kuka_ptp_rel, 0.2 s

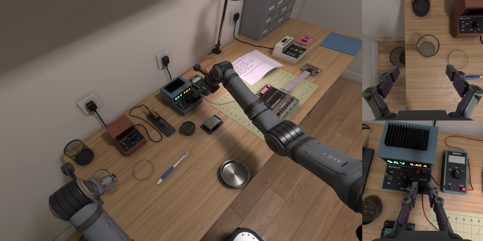R joints 54 19 50 21 -73 -18, 753 -373 77, 54 5 -84, 10 -99 1, 24. L joints 39 0 95 0 -109 0, 634 217 144, 42 0 -91, 0 -100 0, 106. Torso joints 589. Camera 292 88 730, 48 -35 -80, -68 -73 -9

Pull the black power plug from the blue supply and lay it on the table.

R: PTP_REL {A1 0.42, A2 -0.03, A3 -0.60, A4 -0.01, A5 0.03, A6 -0.18}
R: GRIP(0.0)
